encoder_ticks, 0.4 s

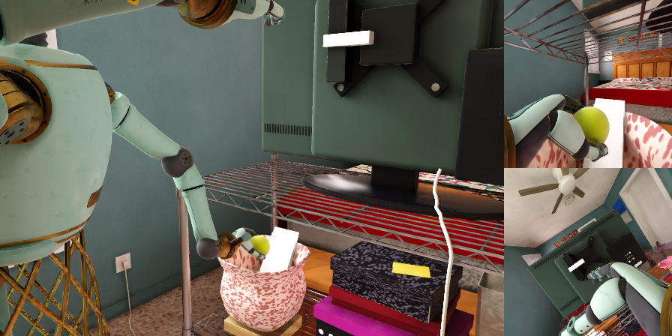R joints 134 78 73 119 -24 -29 41, 352 -93 774, -18 98 -12, 98 18 7, 81, tips 13 -10 103, 18 89 104, 3 90 105. L joints 52 24 40 52 17 76 30, 435 369 249, 75 26 -60, 7 -94 -33, 46, tips 13 -9 105, 17 -69 105, 3 -68 105. Torso joints 704. Camera 332 -639 682, 8 98 -20, 100 -8 0
3573,2935,2876,3408,1772,1723,2510,81,13,-10,103,18,89,104,3,90,105,2641,2316,2505,2634,2236,2917,2390,46,13,-9,105,17,-69,105,3,-68,105,704

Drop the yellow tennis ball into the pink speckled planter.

3572,2935,2876,3408,1773,1723,2509,81,13,-10,103,18,89,104,3,90,105,2629,2308,2512,2596,2244,2879,2385,32,14,-18,104,17,-63,105,3,-66,105,704
